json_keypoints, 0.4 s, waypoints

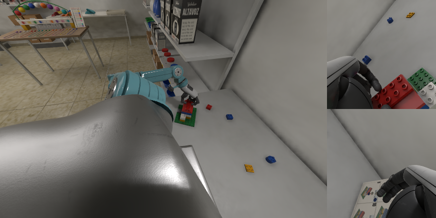R 469 -300 237, 0 0 -100, 96 29 0, 51, tips 15 14 124, 21 80 125, 4 79 125. L 346 505 86, -1 -6 -100, -88 47 -2, 16, tips 16 -24 108, 17 -66 107, 7 -45 63. Base. Head 78 49. Camera 91 76 583, 14 65 -75, 98 -21 0
{"right": {"points": [469.3, -300.3, 356.8, 435.6, -310.6, 236.8, 503.2, -290.2, 236.8], "thumb": [14.7, 13.8, 124.5], "index": [20.9, 79.7, 125.3], "middle": [4.2, 79.1, 125.3]}, "left": {"points": [347.2, 512.5, 206.2, 329.9, 513.6, 86.0, 361.9, 496.3, 86.8], "thumb": [15.8, -24.1, 107.8], "index": [17.4, -65.9, 107.2], "middle": [6.7, -45.1, 62.5]}, "base": [0.0, 0.0, 0.000], "head": [1.360, 0.849]}

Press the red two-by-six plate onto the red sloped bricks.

{"right": {"points": [469.3, -300.3, 357.0, 435.3, -310.7, 237.0, 503.4, -290.1, 237.1], "thumb": [14.6, 13.0, 124.0], "index": [20.9, 80.2, 125.4], "middle": [4.2, 79.3, 125.3]}, "left": {"points": [346.9, 513.0, 205.8, 327.9, 515.0, 85.6, 364.2, 495.6, 86.6], "thumb": [15.4, -21.5, 108.0], "index": [16.6, -70.1, 107.3], "middle": [6.6, -45.1, 62.4]}, "base": [-0.1, 0.1, 0.000]}
